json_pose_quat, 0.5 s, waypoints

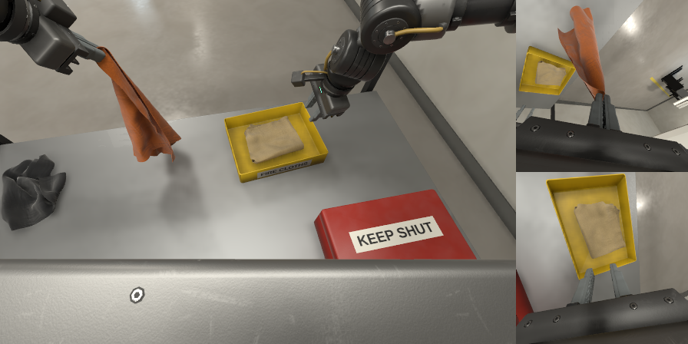R 556 -141 212, 27 17 -95, 91 26 31, 29. L 495 286 420, 61 -9 -79, 65 63 42, 2. Base. Head 0 61. Camera 116 1 675, 48 0 -87, 0 -100 0
{"right": {"position": [0.556, -0.141, 0.212], "rotation": [0.061, 0.588, 0.793, 0.151], "gripper": 0.029}, "left": {"position": [0.495, 0.286, 0.420], "rotation": [0.310, 0.417, 0.849, 0.098], "gripper": 0.002}, "base": [0.000, 0.000, 0.000], "head": [0.001, 1.065]}

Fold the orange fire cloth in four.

{"right": {"position": [0.556, -0.142, 0.211]}, "left": {"position": [0.495, 0.286, 0.419], "gripper": 0.000}}
